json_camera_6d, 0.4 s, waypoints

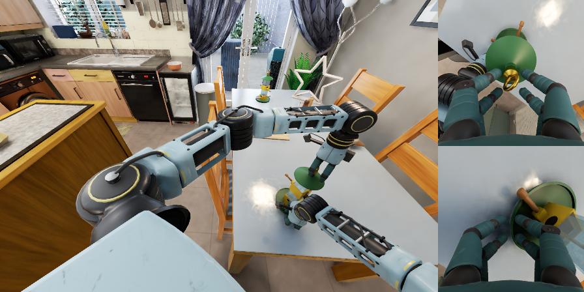R 318 308 645, 11 51 85, 37 -82 44, 12, tips 19 -14 131, 19 14 131, -19 15 131, -19 -14 131. L 358 94 519, 5 76 64, 74 -46 49, 30, tips 19 23 131, 19 -23 131, -19 -22 131, -19 23 131. Base. Head 49 43. Camera 688, 0 -73 -69
{"right": {"position": [0.318, 0.308, 0.645], "rotation": [-0.922, -0.267, 0.279, 0.370, -0.817, 0.441], "gripper": 0.012, "thumb": [0.019, -0.014, 0.131], "index": [0.019, 0.014, 0.131], "middle": [-0.019, 0.015, 0.131], "ring": [-0.019, -0.014, 0.131]}, "left": {"position": [0.358, 0.094, 0.519], "rotation": [-0.667, -0.453, 0.592, 0.744, -0.458, 0.487], "gripper": 0.030, "thumb": [0.019, 0.023, 0.131], "index": [0.019, -0.023, 0.131], "middle": [-0.019, -0.022, 0.131], "ring": [-0.019, 0.023, 0.131]}, "base": [0.000, 0.000, 0.000], "head": [0.850, 0.756]}

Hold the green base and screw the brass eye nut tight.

{"right": {"position": [0.319, 0.312, 0.649], "rotation": [-0.923, -0.269, 0.276, 0.372, -0.811, 0.452], "gripper": 0.014, "thumb": [0.019, -0.014, 0.132], "index": [0.019, 0.016, 0.132], "middle": [-0.019, 0.017, 0.133], "ring": [-0.019, -0.014, 0.131]}, "left": {"position": [0.364, 0.082, 0.533], "rotation": [-0.971, 0.212, -0.109, -0.225, -0.669, 0.708], "gripper": 0.030, "thumb": [0.019, 0.024, 0.131], "index": [0.019, -0.023, 0.131], "middle": [-0.019, -0.022, 0.131], "ring": [-0.019, 0.023, 0.131]}, "base": [0.000, 0.000, 0.000], "head": [0.849, 0.756]}
